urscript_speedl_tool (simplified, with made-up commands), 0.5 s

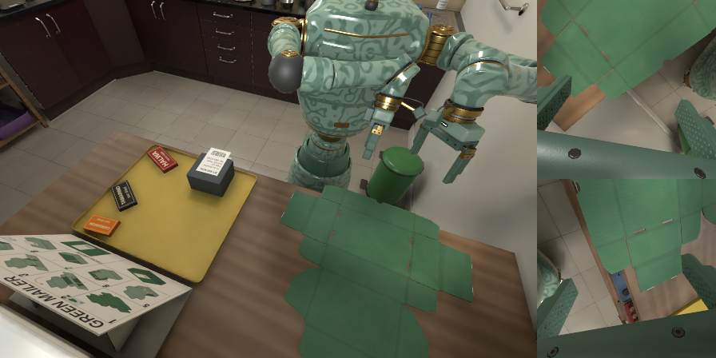R 301 508 538, -18 91 -37, -38 -41 -83, 110. L 409 446 426, -3 98 -18, -21 17 96, 110. Base. Camera 702, 1 77 64, 100 -2 0

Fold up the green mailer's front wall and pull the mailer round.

right: speedl(in_tool([0.000, 0.000, 0.000, 0.00, 0.00, 0.00]), a=5)
right: rq_move(0)
left: speedl(in_tool([-0.058, -0.038, 0.109, 0.10, 0.15, 1.13]), a=5)
left: rq_move(0)
set_base([0.000, 0.000, 0.000])
